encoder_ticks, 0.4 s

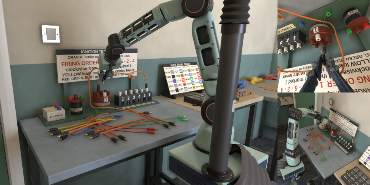R joints -34 10 -7 109 -63 33 81, 617 149 201, 78 -17 -61, 16 99 -7, 13. Torso joints 164. Base. Camera -398 655 387, 79 -57 -23, -58 -81 2
1659,2158,1967,3286,1336,2428,2967,13,164,0,0,2048

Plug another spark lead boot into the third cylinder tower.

1612,2264,1895,3247,1175,2355,3190,0,164,0,0,2048
